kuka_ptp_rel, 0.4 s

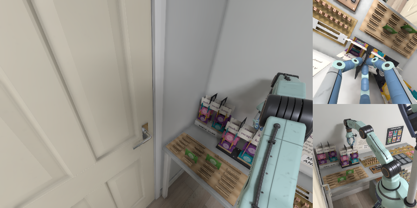R joints 73 49 48 8 93 -82, 177 -578 263, -5 19 -98, 99 14 -2, 8, tips 0 -15 146, 9 6 146, -9 6 146. Torso joints 279. Base. Camera 47 162 744, 70 -45 -55, -54 -84 0

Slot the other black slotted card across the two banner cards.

PTP_REL {A1 0.13, A2 -3.41, A3 1.00, A4 -0.43, A5 1.27, A6 0.23}
GRIP(30.7)
SET_thumb({thumb_x 0.0, thumb_y -2.5, thumb_z -0.2})
SET_index({index_x 3.8, index_y 2.5, index_z -0.4})
SET_middle({middle_x -3.8, middle_y 1.5, middle_z -0.3})
